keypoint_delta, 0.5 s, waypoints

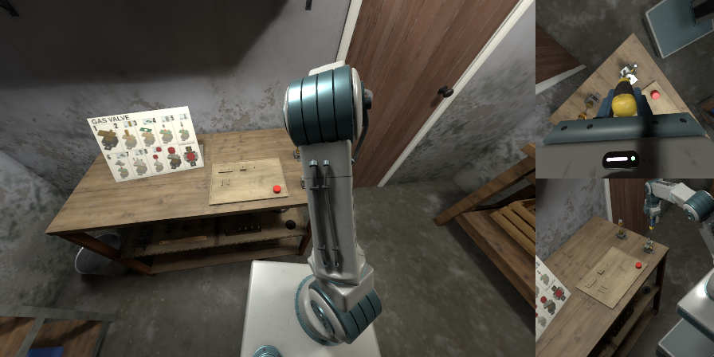R 206 470 542, 0 100 0, -49 0 -87, 32. Camera 691, 0 77 64, 100 0 0

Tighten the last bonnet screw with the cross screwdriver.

R501503502512500473487500525
